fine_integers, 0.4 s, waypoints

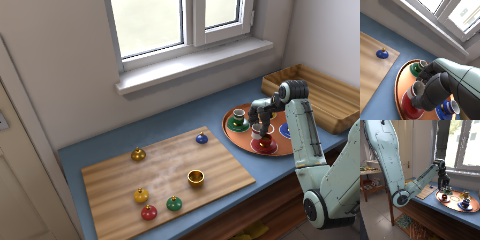R 515 -177 873, 0 1 -100, 95 -32 0, 42, tips 20 25 149, 31 86 150, 8 86 150, -14 51 68. Base. Camera -27 502 1543, 69 -41 -60, -54 -84 -4
51506,-17681,87346,-25473,-18264,-94,4184,2006,2502,14874,3086,8588,14967,820,8602,14985,-1351,5058,6770,0,0,0

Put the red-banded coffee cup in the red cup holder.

50226,-21885,86511,-25970,-17723,-60,2727,2054,3251,14773,2997,8224,14958,815,8138,14876,-1349,5062,6760,2,0,3
